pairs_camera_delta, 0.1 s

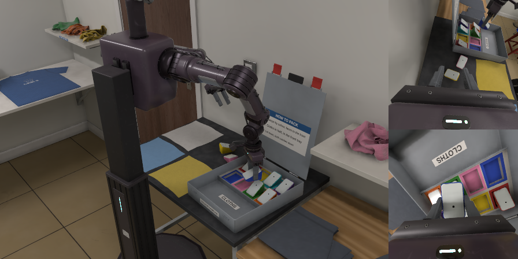R 249 185 1747, 6 88 48, -22 -45 86, 49. L 152 -136 2100, 42 88 -24, -78 21 -60, 43. Base. Camera 1137, -6 -88 -48

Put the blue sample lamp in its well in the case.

R: position x=-23 y=-15 z=+42 rotation rx=-0.5 ry=-6.7 rz=-3.5 grip=-2 | L: position x=-32 y=+10 z=+37 rotation rx=+5.8 ry=-1.4 rz=+2.9 grip=+3 | base forward=+0 left=+0 turn_left=+0.0
